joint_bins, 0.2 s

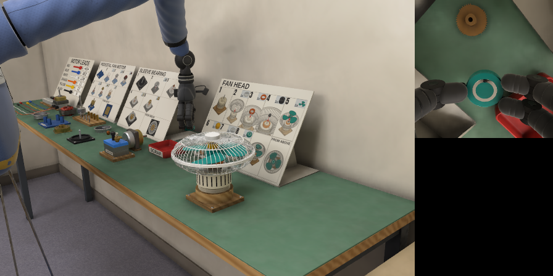R joints 111 1 -121 88 -61 21 -63, 776 148 73, 0 0 -100, -50 -87 0, 37, tips 0 -30 159, 15 29 160, -15 29 160. Torso joints 625. Base. Camera 279 -1352 490, 34 90 -28, 93 -37 -4

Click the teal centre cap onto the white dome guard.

137 138 128 141 128 131 128 37 128 128 128 128 128 128 128 128 128 129 128 128 128
